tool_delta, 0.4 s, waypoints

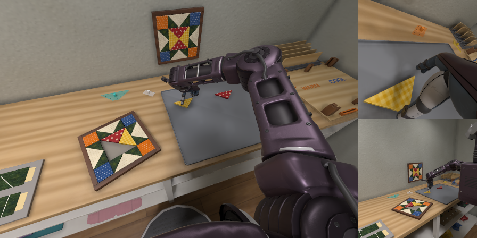R 46 481 516, 0 100 1, 63 0 78, 81, tips 13 -8 103, 20 85 106, 6 87 105, -8 34 55, -18 32 50. Base. Head -17 52. Camera 520, 0 78 62, 100 0 0

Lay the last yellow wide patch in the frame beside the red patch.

R497497517500499500500t500499500i500502500m500500500r500500500l500500500 B500500500
